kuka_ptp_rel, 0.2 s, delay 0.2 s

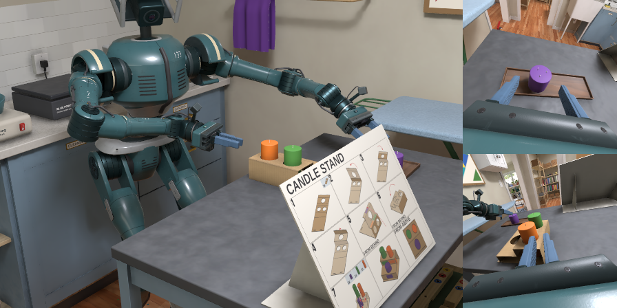R joints 81 29 -108 125 -16 -70 -79, 480 24 932, 87 47 -13, 47 -88 0, 15. L joints 61 50 -57 80 -146 49 45, 696 383 912, 84 13 -53, 16 -99 0, 80. Torso joints 312. Camera 1744 -941 1498, -75 56 -35, 61 80 -3

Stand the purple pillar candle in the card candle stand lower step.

; hold
